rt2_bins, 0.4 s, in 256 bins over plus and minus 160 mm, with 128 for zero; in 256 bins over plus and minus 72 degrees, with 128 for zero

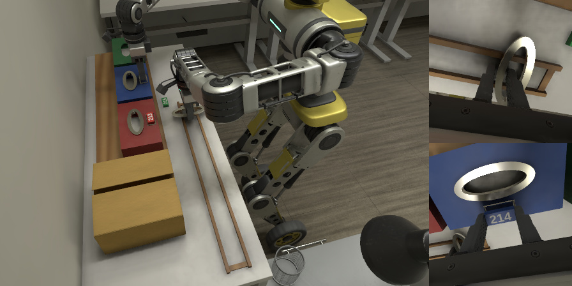R 498 -182 108, 0 0 -100, -1 -100 0, 43. L 372 -23 22, 0 0 -100, -1 -100 0, 19. Base. Camera 505 737 711, -19 -65 -74, -96 28 0

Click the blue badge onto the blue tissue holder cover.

0 128 128 110 128 128 128 179 128 130 141 128 128 128 212 128 128 128
